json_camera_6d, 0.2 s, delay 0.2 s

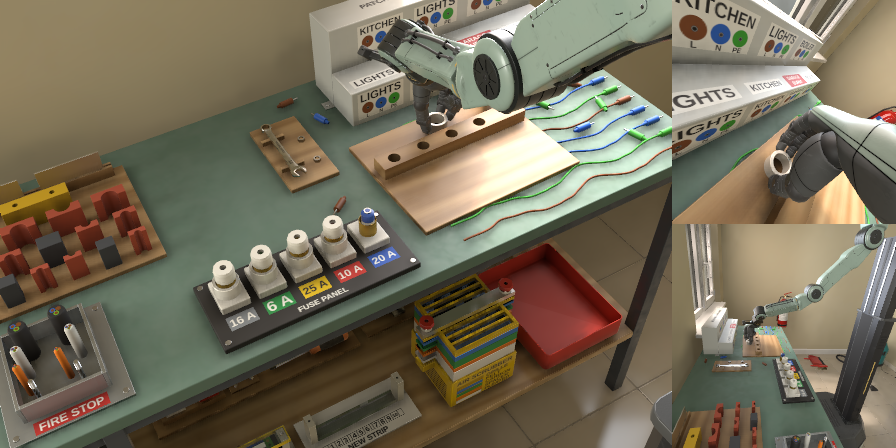R 196 -208 1499, 6 70 71, 68 -55 48, 38, tips 19 26 149, 31 83 150, 8 84 150, -13 49 79. Base. Camera 975, -6 -70 -71
{"arm": {"position": [0.196, -0.208, 1.499], "rotation": [-0.731, -0.454, 0.509, 0.679, -0.553, 0.483], "gripper": 0.038, "thumb": [0.019, 0.026, 0.149], "index": [0.031, 0.083, 0.150], "middle": [0.008, 0.084, 0.150], "ring": [-0.013, 0.049, 0.079]}, "base": [0.000, 0.000, 0.000]}

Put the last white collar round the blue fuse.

{"arm": {"position": [0.195, -0.210, 1.496], "rotation": [-0.731, -0.454, 0.509, 0.679, -0.553, 0.483], "gripper": 0.022, "thumb": [0.020, 0.036, 0.147], "index": [0.030, 0.078, 0.149], "middle": [0.008, 0.081, 0.149], "ring": [-0.013, 0.049, 0.074]}, "base": [0.000, 0.000, 0.000]}
